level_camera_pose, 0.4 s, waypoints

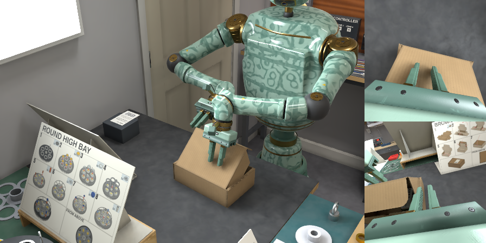R 19 842 1423, -62 36 -70, -75 -1 66, 14. L 84 863 1211, -17 96 -20, -75 0 66, 30. Base. Camera 1000, -2 50 87, 100 4 0
R505711606438536430425499566014 L521716553483596480425500566030 B500500500

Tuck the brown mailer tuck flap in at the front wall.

R506705606442550436425499566014
